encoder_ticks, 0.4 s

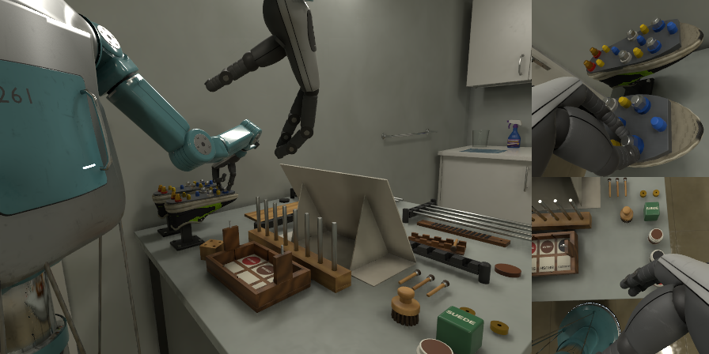R joints 84 18 -70 82 -84 95 -115, 412 -6 423, -72 23 -65, 69 19 -70, 96, tips 15 -12 123, 21 106 124, 4 106 125. L joints 34 19 66 73 -60 -109 95, 189 642 186, 0 0 -100, 100 -9 0, 3, tips 15 -34 124, 16 -61 125, 7 -44 72. Torso joints 478. Base. Camera 482 -394 416, -13 97 -18, 99 13 -4
2999,2249,1256,2977,1089,3130,736,96,15,-12,123,21,106,124,4,106,125,2430,2259,2796,2880,1364,811,3125,3,15,-34,124,16,-61,125,7,-44,72,478,0,0,2048

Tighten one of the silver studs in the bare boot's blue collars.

3000,2247,1256,2976,1090,3131,737,96,15,-12,123,21,106,124,4,106,125,2290,2154,2760,3123,1501,972,2734,0,17,-54,117,18,-42,118,7,-44,68,477,0,0,2048
